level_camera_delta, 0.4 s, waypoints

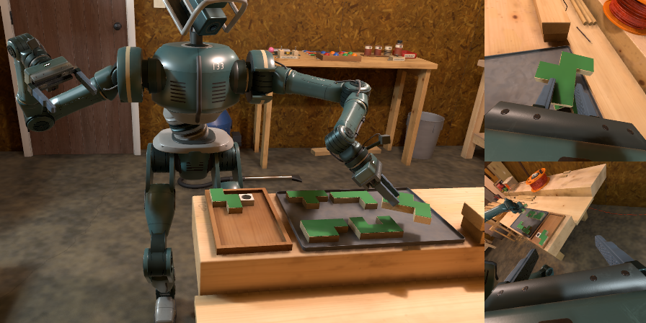R -421 303 1079, 73 51 -45, -61 21 -76, 110. L 425 509 1006, 72 64 -25, -33 0 -94, 38. Base. Camera 602, 2 39 92, 100 -5 0

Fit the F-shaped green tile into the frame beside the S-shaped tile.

R500500500 L434500495500553500491
